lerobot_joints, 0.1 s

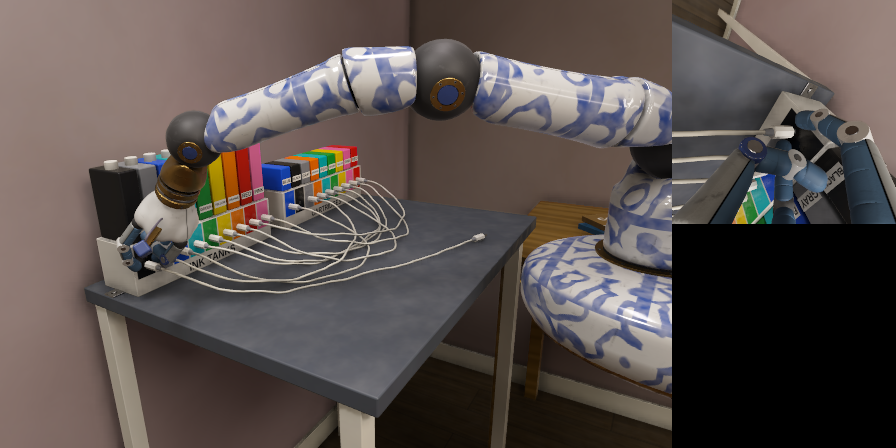R joints -44 69 -21 41 -2 43 40, 718 390 56, 57 2 -82, 82 3 57, 32, tips 0 28 102, 20 10 147, -19 10 147. Torso joints 531. Base. Camera 37 803 352, 57 -76 -31, -81 -59 -4
{"j1.pos": -43.7, "j2.pos": 69.3, "j3.pos": -20.9, "j4.pos": 40.6, "j5.pos": -1.8, "j6.pos": 43.4, "j7.pos": 39.8, "grip.pos": 23, "thumb_x.pos": 0.0, "thumb_y.pos": 28.2, "thumb_z.pos": 102.0, "index_x.pos": 19.6, "index_y.pos": 10.2, "index_z.pos": 146.7, "middle_x.pos": -19.3, "middle_y.pos": 10.4, "middle_z.pos": 146.7, "t1.pos": 530.9, "forward.pos": 0.0, "left.pos": 0.0, "turn_left.pos": 0.0}

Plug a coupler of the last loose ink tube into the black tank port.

{"j1.pos": -43.4, "j2.pos": 69.6, "j3.pos": -20.8, "j4.pos": 40.0, "j5.pos": -1.8, "j6.pos": 43.6, "j7.pos": 39.7, "grip.pos": 25, "thumb_x.pos": 0.0, "thumb_y.pos": 28.2, "thumb_z.pos": 102.0, "index_x.pos": 17.0, "index_y.pos": 17.6, "index_z.pos": 147.5, "middle_x.pos": -17.8, "middle_y.pos": 16.6, "middle_z.pos": 147.6, "t1.pos": 531.0, "forward.pos": 0.1, "left.pos": 0.0, "turn_left.pos": 0.0}
